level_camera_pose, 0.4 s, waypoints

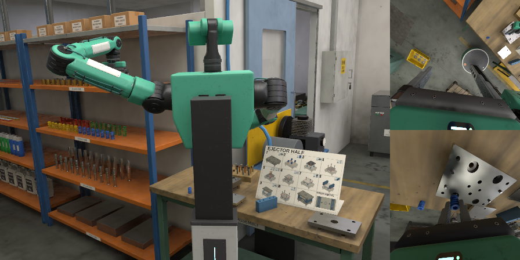R 90 677 1860, -4 92 -39, 99 0 -10, 21. L -405 131 1686, 0 100 0, 100 0 -10, 110. Base. Camera 773, -1 22 98, 100 4 0
R522669715496592461599500490021 L399533672500600500600500490110 B500500500

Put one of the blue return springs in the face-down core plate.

R523671715497592462600499491000
